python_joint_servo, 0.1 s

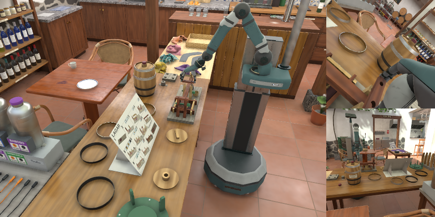R joints 87 28 128 -14 2, 105 -485 190, 2 -2 -100, 3 -100 2, 84, tips 15 -2 125, 20 98 127, 5 96 126. Torso joints 758. Base. Camera 1692 -230 1049, -79 -22 -57, -28 96 0
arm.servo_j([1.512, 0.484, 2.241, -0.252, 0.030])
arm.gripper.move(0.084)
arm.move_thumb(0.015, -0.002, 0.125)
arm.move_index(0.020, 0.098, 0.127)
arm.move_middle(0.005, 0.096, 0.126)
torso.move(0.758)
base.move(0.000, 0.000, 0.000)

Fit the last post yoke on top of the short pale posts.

arm.servo_j([1.512, 0.499, 2.236, -0.258, 0.019])
arm.gripper.move(0.069)
arm.move_thumb(0.015, 0.017, 0.125)
arm.move_index(0.020, 0.092, 0.128)
arm.move_middle(0.005, 0.086, 0.126)
